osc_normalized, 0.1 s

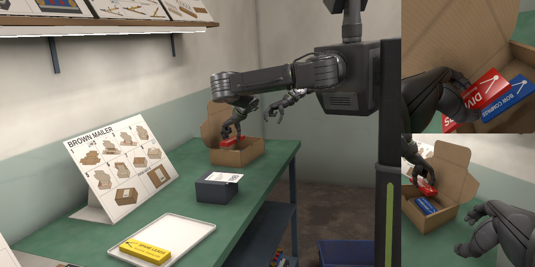R 499 -197 128, 0 48 -88, 88 42 23, 45, tips 12 10 104, 20 68 105, 5 69 105, -8 34 56, -18 33 50. L 538 82 103, 0 1 -100, -99 -10 0, 39, tips 12 -12 104, 20 -64 105, 5 -64 105, -8 -35 47, -18 -35 42. Base. Camera -413 1298 517, 66 -71 -24, -74 -66 -9

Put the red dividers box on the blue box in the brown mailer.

[0.000, -0.002, -0.001, 0.000, 0.000, 0.000, -0.13, 0.000, 0.000, 0.000, 0.000, 0.000, 0.000, 0.000, 0.000, 0.000, 0.000, 0.000, 0.000, 0.000, 0.000, 0.000, 0.005, -0.043, -0.003, 0.001, 0.000, -0.013, 0.39, 0.000, 0.000, 0.000, 0.000, 0.000, 0.000, 0.000, 0.000, 0.000, 0.000, 0.000, 0.000, 0.000, 0.000, 0.000, 0.000, 0.000, 0.000]
